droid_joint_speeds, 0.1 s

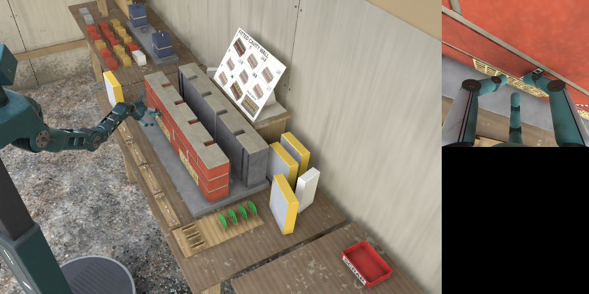R joints -13 42 49 10 -32 108, 765 87 895, 64 -37 -67, -49 -87 1, 35, tips 0 -26 152, 22 13 153, -22 13 152. Torso joints 681. Base. Camera -422 -1127 2245, 61 41 -68, 56 -83 0

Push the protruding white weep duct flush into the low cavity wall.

[-0.15, -0.53, 1.22, -0.31, -0.66, 0.37, 0.59, 0.000, -0.057, 0.000, 0.056, 0.034, -0.003, -0.049, 0.028, 0.000, 0.001, 0.000, 0.000, 0.00]
